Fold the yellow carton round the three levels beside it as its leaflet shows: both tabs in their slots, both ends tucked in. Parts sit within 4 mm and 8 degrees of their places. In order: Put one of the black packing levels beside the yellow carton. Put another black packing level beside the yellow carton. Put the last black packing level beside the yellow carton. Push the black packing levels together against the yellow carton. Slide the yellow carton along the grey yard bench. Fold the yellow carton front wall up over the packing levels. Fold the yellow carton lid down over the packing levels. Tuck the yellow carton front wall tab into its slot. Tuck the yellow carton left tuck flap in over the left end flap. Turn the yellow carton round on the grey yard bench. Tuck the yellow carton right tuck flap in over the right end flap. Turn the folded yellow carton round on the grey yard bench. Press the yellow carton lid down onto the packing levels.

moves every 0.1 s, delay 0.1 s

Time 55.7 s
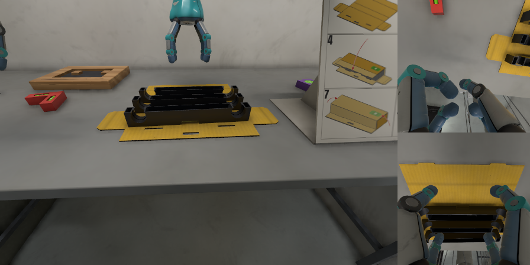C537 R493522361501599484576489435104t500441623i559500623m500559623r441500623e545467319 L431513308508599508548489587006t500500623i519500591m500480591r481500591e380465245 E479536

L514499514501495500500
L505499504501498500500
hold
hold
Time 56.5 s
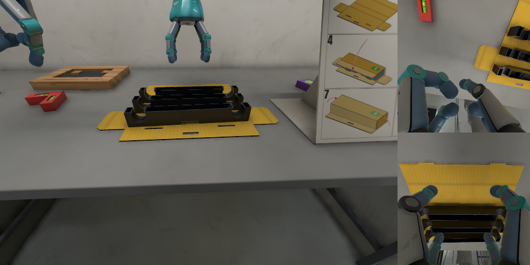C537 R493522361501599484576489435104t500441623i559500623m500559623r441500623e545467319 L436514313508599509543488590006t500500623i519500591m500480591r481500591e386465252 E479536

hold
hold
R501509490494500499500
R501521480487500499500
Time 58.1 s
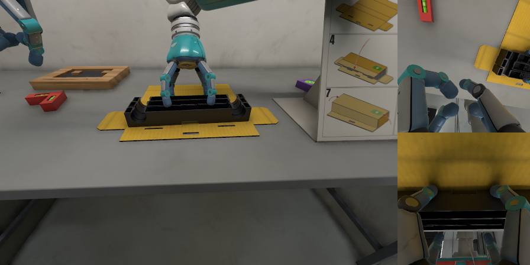C537 R495538327504589454575467442104t500441623i559500623m500559623r441500623e558480321 L436514313508599509543488590006t500500623i519500591m500480591r481500591e386465252 E479536

R499492508 L513502497501500499500
R494485517 L526506494502499498500
R483484523502500500500 L540510491503498498500
R474486524504500500500 L550512490504497497500
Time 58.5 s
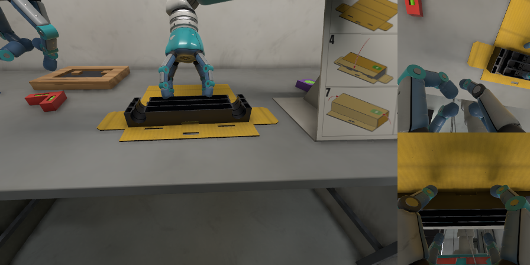C537 R493534331504588454575467442104t500441623i559500623m500559623r441500623e555479321 L444516312510599511542486590006t500500623i519500591m500480591r481500591e388466253 E479536

R475489520504500500500 L556514489504497497500e521507516
R480492514503500501500 L559515488504497497500
R490495507 L559515489505497497500
R497497502501500500500 L559516491505497496500
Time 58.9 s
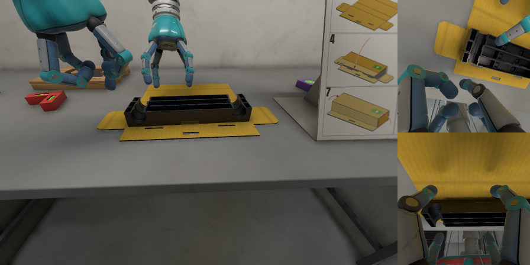C537 R483531339503590457575470441104t500441623i559500623m500559623r441500623e538476317 L469523307513598518537479590006t500500623i519500591m500480591r481500591e397470260 E479536

L556517496505497497500
L549517502504497498500
L539513505504498499500
L527509504503499500500
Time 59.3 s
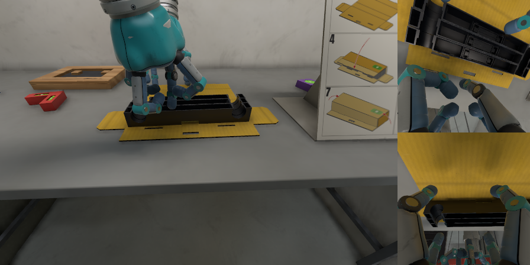C537 R482530340503591458575470441104t500441623i559500623m500559623r441500623e536476316 L492530307516596524532472590006t500500623i519500591m500480591r481500591e413475268 E479536

L513504502
L504500500
hold
hold
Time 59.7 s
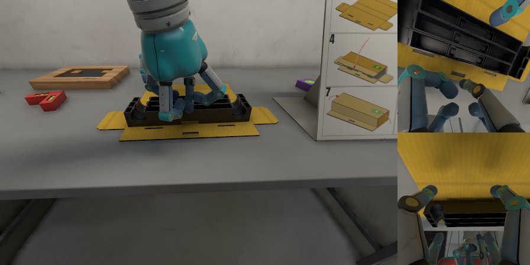C537 R482530340503591458575470441104t500441623i559500623m500559623r441500623e537476316 L497532308515595526532470590006t500500623i519500591m500480591r481500591e420477270 E479536

L501512500500499499500
L502525501
R500499499 L502526500
L501520499
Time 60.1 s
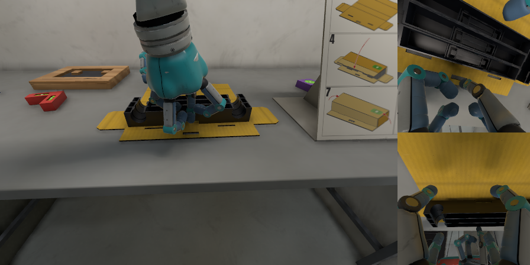C537 R482530340503591458575470441104t500441623i559500623m500559623r441500623e537476316 L497540309516595526530470590006t500500623i519500591m500480591r481500591e421480270 E479536

L500513497
L500507495
L501504492
L501504488
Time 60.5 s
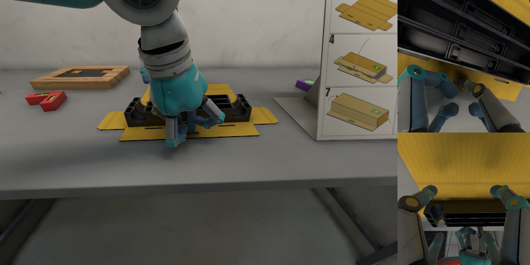C537 R482530340503591458575470441104t500441623i559500623m500559623r441500623e537476316 L497544308516595527530469590007t500501624i519500591m500480591r481500591e421484269 E479536

L502504483
L502502480
L501502478t500498498
L501502476t500497498
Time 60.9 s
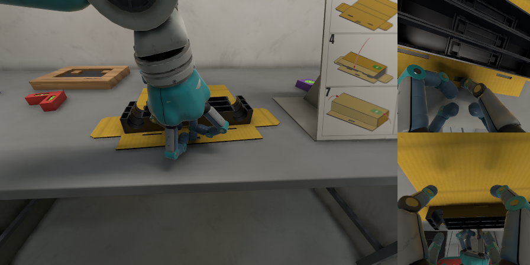C537 R482531340503591458575470441104t500441623i559500623m500559623r441500623e537476316 L498544302516595527530469590008t500502624i519500591m500480591r481500591e420484269 E479536

L501502475
L501501475
L501501476t500498499
L501501476
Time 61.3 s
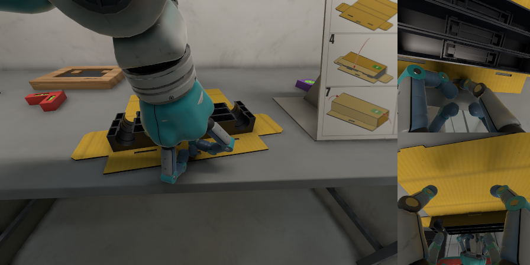C537 R482531340503591458575470441104t500441623i559500623m500559623r441500623e537476316 L499544292516595527530469590006t500500623i519500591m500480591r481500591e419485268 E479536

L501501476500500501500
R501500499 L501501476
R501507500499500500500 L502501476t500499500
R500514501497500500500 L502501478
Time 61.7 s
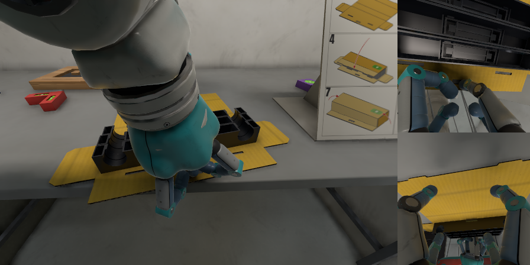C537 R483531340503591458575470441104t500441623i559500623m500559623r441500623e537476316 L499544282516595527530469590005t500499622i519500591m500480591r481500591e419486268 E479536

R500517500496500500500 L501501481e502501500
R500516500497500500500 L500501485t500500501e501500500
R501509500 L500502491
R500502499 L500503495
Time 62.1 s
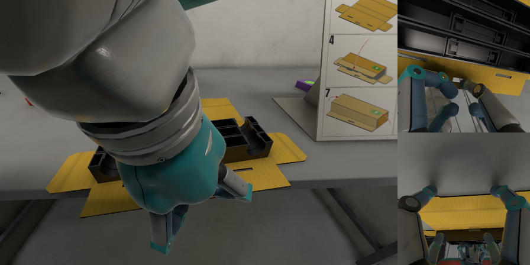C537 R482539340503588453575467442104t500441623i559500623m500559623r441500623e529481311 L500545276516595528530469590006t500500624i519500591m500480591r481500591e419487268 E479536

L501504497
L501504498t500499499
Lt500499499
Lt500499499
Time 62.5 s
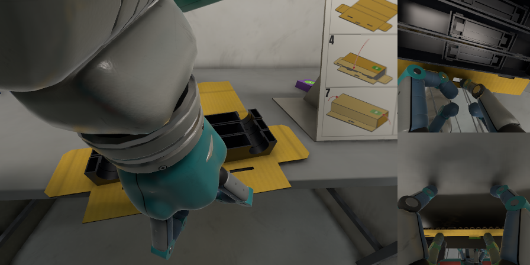C537 R482539340503588453575467442104t500441623i559500623m500559623r441500623e528481310 L500545276516595528530469590006t500500624i519500591m500480591r481500591e420488268 E479536

Lt500498499
hold
R500498498
R500499491
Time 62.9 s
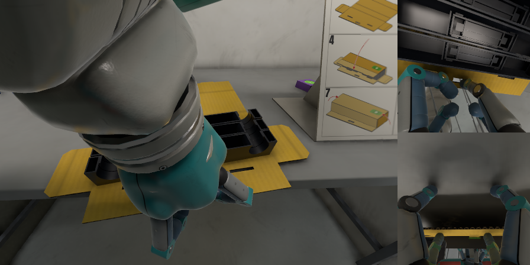C537 R482539340503588453575467442104t500441623i559500623m500559623r441500623e528481310 L500545276516595527530469590006t500500623i519500591m500480591r481500591e420488268 E479536

R499499484500499500500
R499499481
R499499481
R500498488499500500500 L499500500
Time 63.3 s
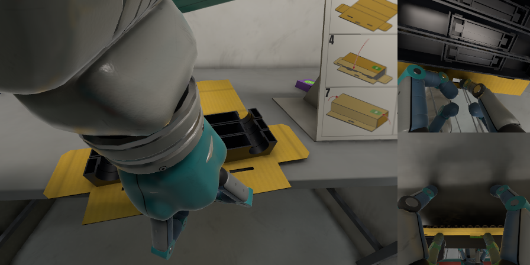C537 R482539334504589454575467443104t500441623i559500623m500559623r441500623e537481315 L500546276516595527530469590006t500500623i519500591m500480591r481500591e420488268 E479536

L499499503t500498499
R499499503 L499498508
R499499507 L499499511
R500499509 L498499514t500502501
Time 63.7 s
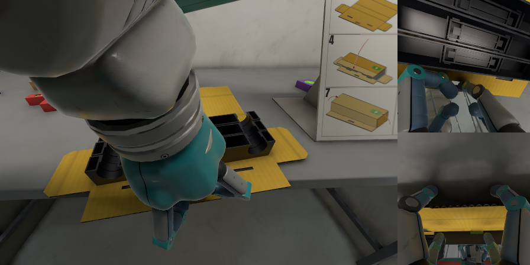C537 R481539333504588453575467443104t500441623i559500623m500559623r441500623e538482316 L500545278516595527531470590001t500496621i519500591m500480591r481500591e419487268 E479536

R500498510 L498499514
R499498510 L498499514
R499499508 L498499513t500506504
R500499504i499500501 L499499509t500507504
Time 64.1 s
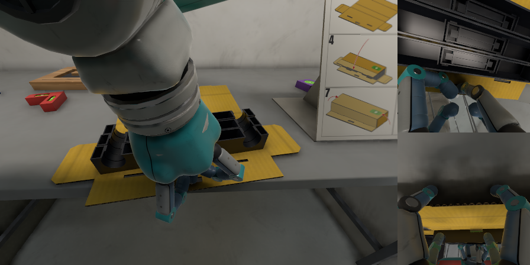C537 R481539337504588453575466444104t500441623i559500623m500559623r441500623e532481313 L499545283516595526531470590000t500493619i519500591m500480591r481500591e419486268 E479536

Lt500508505
Lt500509505
Ri497500501 Lt500510506
Ri496500501 L499497501t500511506
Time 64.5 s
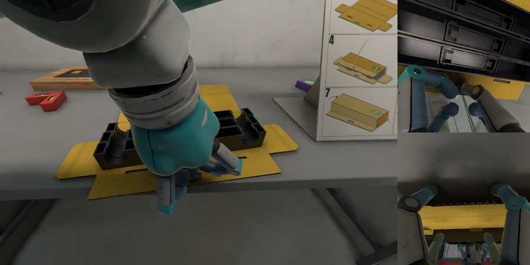C537 R481539338504588453576467444104t500441623i561500623m500559623r441500623e529481311 L499545284516595526531470590000t500493619i519500591m500480591r481500591e419486268 E479536

L499485500501497500500t500512507
Ri495500501 L496470499500495500500t500512507
Ri496500500 L488460501499496498500t500504503
L476459509499499496500t500497499
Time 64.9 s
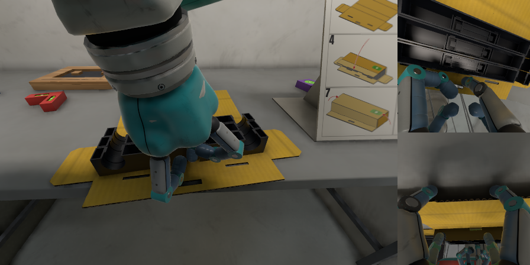C537 R481539338504588453576466444104t500441623i558500624m500559623r441500623e529481311 L498537284515595527526470592011t500505626i519500591m500480591r481500591e418483268 E479536

L461473524499504494500t500495497
Ri500500499 L450488536498509492500
L446497541497511491500
Ri501500500 L447500540498511491500
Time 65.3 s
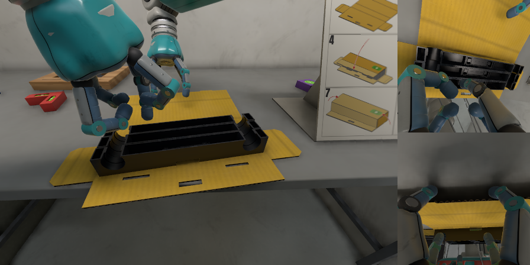C537 R481539338504588453575466444104t500441623i557500623m500559623r441500623e529481311 L480527296527594523530469590006t500500623i519500591m500480591r481500591e400478261 E479536

L455513534498509492500
Ri501500500 L465527526499507494500
Ri501500500 L482533513500505497500
L495531503
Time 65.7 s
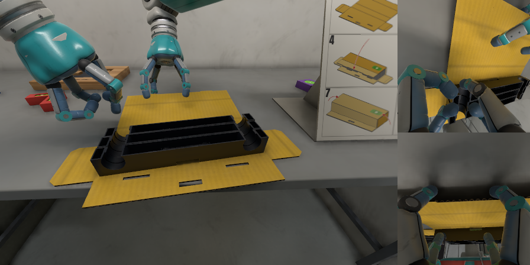C537 R481539338504588453575466444104t500441623i558500623m500559623r441500623e529481311 L462535310539591516538468587006t500500623i519500591m500480591r481500591e388484252 E479536

L501524499
R500497499500499500500 L501517499
R494490496500496500500 L500508499
R488481493501494500500 L499505498
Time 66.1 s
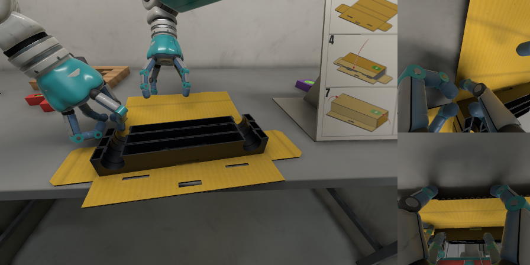C537 R481538338504588453576467444104t500441623i560500623m500559623r441500623e528481311 L462544310540590517539467586005t500499622i519500591m500480591r481500591e389490251 E479536

R489479489501495500500 L499505498t500501501
R494479487501496500500t500501500i498500501
R498480484502497500500
R499482479504498501500i496500501 Lt500504503
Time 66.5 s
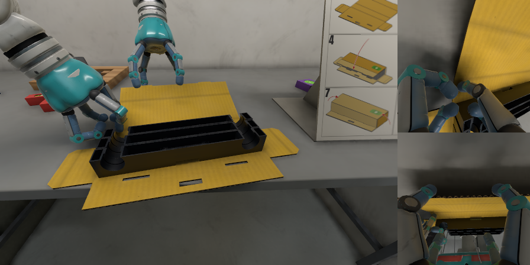C537 R478530334508589455579467449106t500440623i562500623m500559623r441500623e528477312 L462544310539590517539467586002t500496620i519500591m500480591r481500591e389490251 E479536

R501483476507499502500i495500501
R503485472509500502500t500503500 Lt500505504
R504487470510499502500 Lt500506504
R504489470508499502500t500504501i496500501 Lt500508505
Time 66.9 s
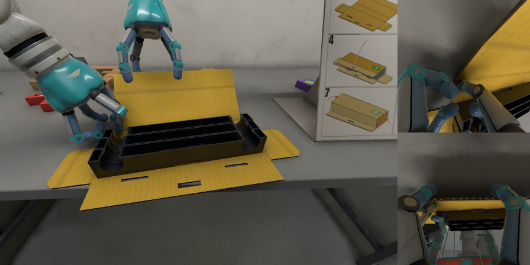C537 R479524325506594467580476445106t500440622i559500623m500559623r441500623e543472318 L462544310539590517539467586001t500495620i519500591m500480591r481500591e389490251 E479536

R504491475506499502500i497500500 Lt500509505
R502494484503499501500 Lt500510506
Rt500503501 Lt500511506
Ri499500500 Lt500511506
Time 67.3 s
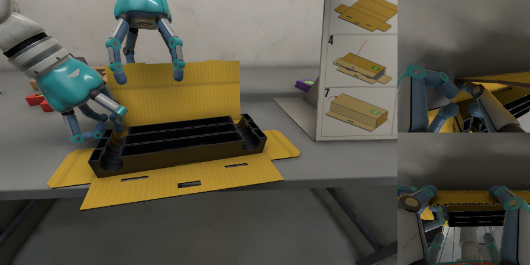C537 R480521318504597475581482444104t500442623i557500623m500559623r441500623e550468321 L462544310539590517539467586002t500496621i519500591m500480591r481500591e389490251 E479536

R501500499i501500500 Lt500511506
R501500500 L500505501t500512506
R499500505i502500500 L499505507t500513506
R498500511 L498505513t500513507
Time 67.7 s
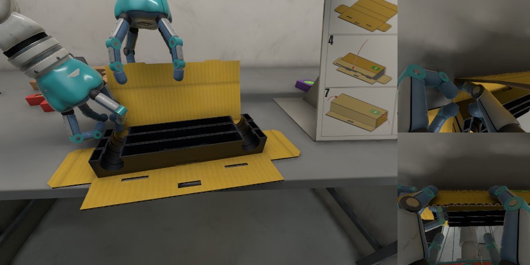C537 R480521318504597474581482444103t500442624i557500623m500559623r441500623e550468321 L462544311539590517539467586003t500497621i519500591m500480591r481500591e389490251 E479536

R498499514t500501500 L497505516t500514507
R497500514499500500500 L496505516
R495505515495500499500 L497506511
R494510517490499498500
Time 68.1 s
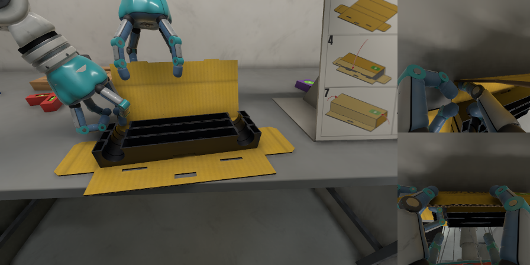C537 R479521324504596473580480444103t500443623i558500623m500559623r441500623e547469320 L461544316540590516539467586003t500497622i519500591m500480591r481500591e392490254 E479536

R494515519489499498500t500500499 Lt500515506
R495517519490500498500 L499505501
R497514515493500499500t500499500 L497500498t500515507
R498510512495499500500 L495495496t500514506
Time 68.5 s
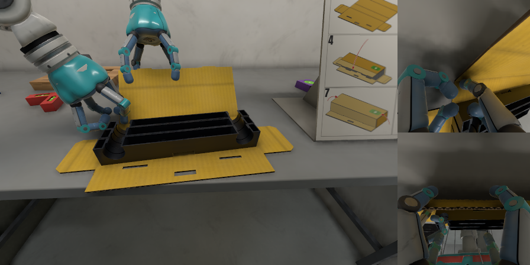C537 R476528332507590458580470448103t500442623i558500623m500559623r441500623e535474316 L461544317539590516539468586007t500501623i519500591m500480591r481500591e392490254 E479536

R498507510496499500500 L495491495
R499505505498500499500 L490487490499501501500t500508503
Re475503481 L480484479496504502500t500492497
L477486470494506502500t500488495
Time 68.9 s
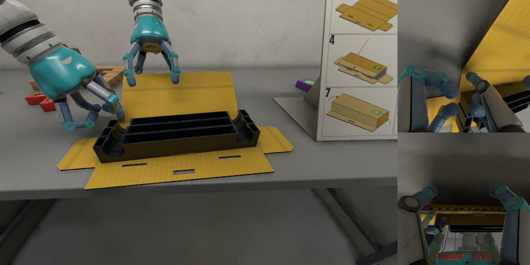C537 R476531335508588454580467450104t500441623i558500623m500559623r441500623e521477307 L457540313538591514540469586020t500515629i519500591m500480591r481500591e389488252 E479536

L484495465495506503500t500488495
L492504466497505504500t500493497
L498506472499504503500
L501504482
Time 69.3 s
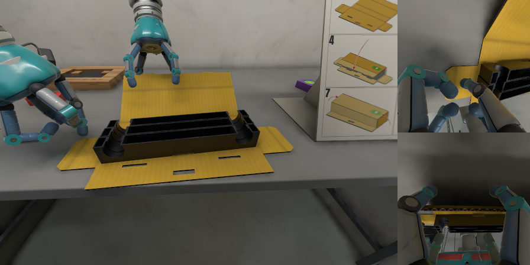C537 R476531335508588454580466450104t500441623i558500623m500559623r441500623e518477304 L450540299535594506548476584006t500501624i519500591m500480591r481500591e381485245 E479536

L502501492500501501500
hold
hold
L500499499
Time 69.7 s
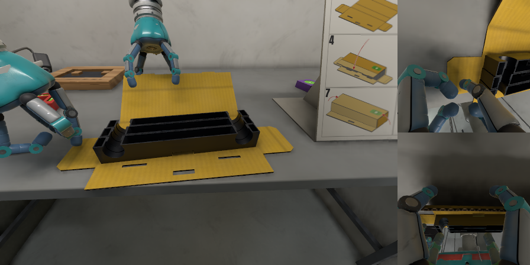C537 R476531335508588454580466450104t500441623i558500623m500559623r441500623e518477304 L451540296534594506550477584005t500500623i519500591m500480591r481500591e380485243 E479536

L500501500
L500507502500502500500
L500511503500503500500
L500511503500503500500
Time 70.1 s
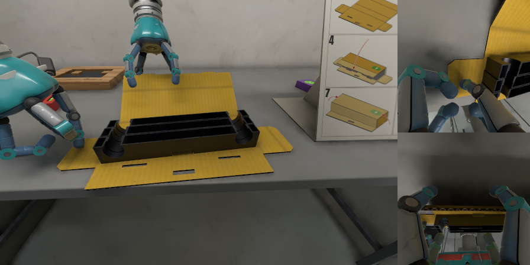C537 R476531335508588454580467450104t500441623i558500623m500559623r441500623e518477304 L451543296534594505551477583005t500500623i519500591m500480591r481500591e380486243 E479536

R500497499e515499510 L501508503500502500500
R501494496501501500500e535497525 L499508501500501500500t500503501e502501500
R504491492502502500500 Lt500504502
R504488489503503501500 Lt500506503
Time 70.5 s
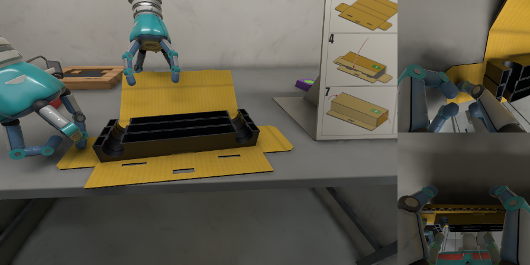C537 R476529334507589455579467448104t500441623i558500623m500559623r441500623e525476310 L451544298535593505553476581001t500496620i519500591m500480591r481500591e381487245 E479536

R503486485503502501500
R503480480504502501500 Lt500506504
R504476473505501501500
R504477468506500501500 Lt500508505
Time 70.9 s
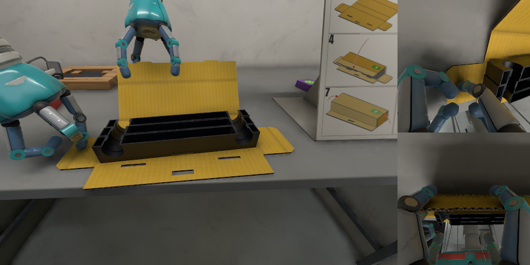C537 R478522327505592460578472444105t500441623i558500623m500559623r441500623e540472318 L451544298535593505553476581002t500496620i519500591m500480591r481500591e381486245 E479536

R504479466507500501500
R504482465508500501500
R503485463509500501500t500502500 Lt500509505
R503489462509499501500 Lt500509506
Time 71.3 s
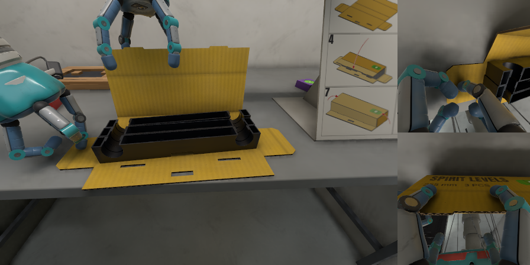C537 R480515312504596472578480440106t500440623i559500623m500559623r441500623e550466321 L451544298535593505553476581002t500496620i519500591m500480591r481500591e381486245 E479536

R503493461509499501500 Lt500510506
R504497461508499501500t500503500 Lt500511506
R504502462508499501500t500504501 L498507499t500512507
R503508462509500502500 Lt500513507
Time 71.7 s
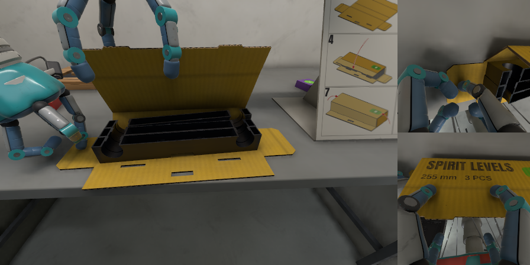C537 R482513296502599485578489439106t500439623i559500623m500559623r441500623e551461321 L451544298535594505553476581003t500497621i519500591m500480591r481500591e381486245 E479536

R503511464509500501500t500505501
R503510470508499501500 Lt500514507
R503508478506499501500 Lt500514507
R502504489 Lt500515507
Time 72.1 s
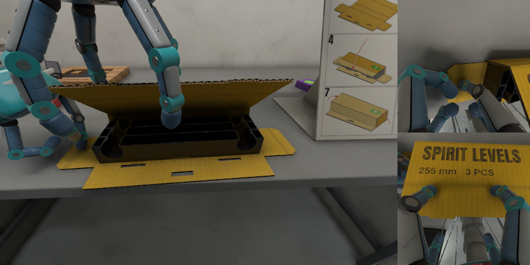C537 R483518283500600499578499438105t500441623i559500623m500559623r441500623e547459319 L451544298535594505553476581003t500497622i519500591m500480591r481500591e381486245 E479536

Lt500515507
Rt500504500 Lt500516507
hold
R499502502498500499500
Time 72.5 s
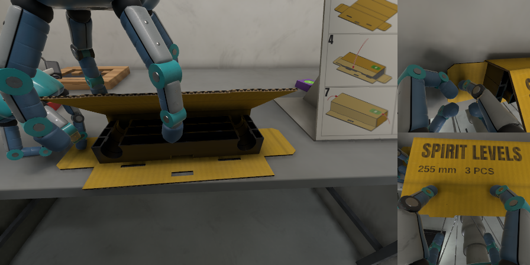C537 R483518281500600500578500438104t500441623i559500623m500559623r441500623e545458319 L451544298535594505553476581004t500498622i519500591m500480591r481500591e381486245 E479536

R496508504493501499500 Lt500517507
R494513506489502499500
R493515509486502498500t500501501
R492514510484501498500
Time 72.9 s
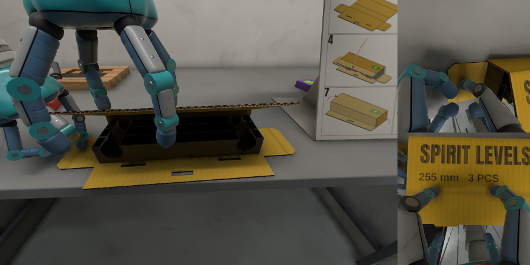C537 R482522282501599489577492437101t500444623i559500623m500559623r441500623e546463320 L451544298535594505554476581005t500499622i519500591m500480591r481500591e381486245 E479536

R491512512484501498500t500499501 Lt500516508
R490510513487500498500
R488510514495500499500t500498500
R488509511t500497499 Lt500517508
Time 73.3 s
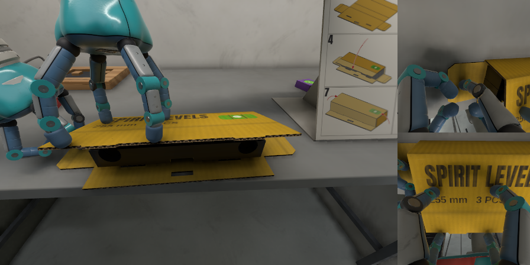C537 R477526287503595469576478439100t500445624i559500623m500559623r441500623e547471320 L451544298535594505553476581004t500499622i519500591m500480591r481500591e381486245 E479536

R493506507501500499500t500496499 Lt500518508
Rt500495499
Rt500495500 Lt500519508
Rt500495500
